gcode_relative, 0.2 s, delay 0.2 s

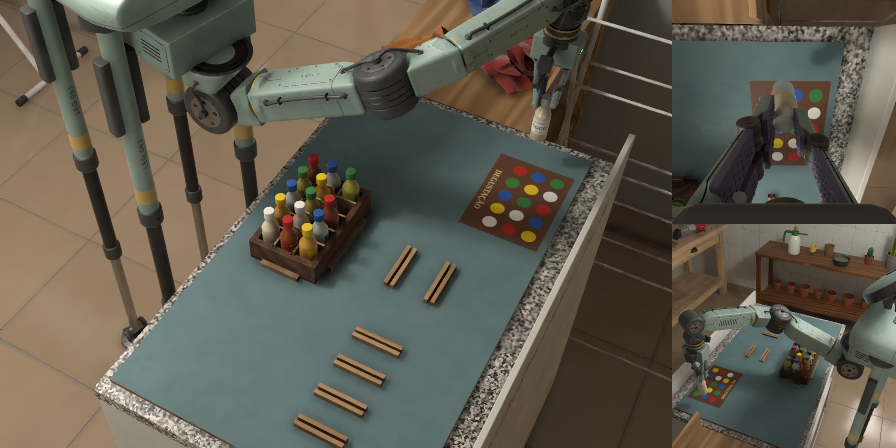R 675 430 186, 0 1 -100, 97 25 0, 18. Base. Camera 1284 -794 1273, -46 48 -74, 73 69 0

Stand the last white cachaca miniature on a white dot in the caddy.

G91 G1 X-15.6 Y-37.4 Z19.9 A0.0 B0.0 C0.0 S0.0
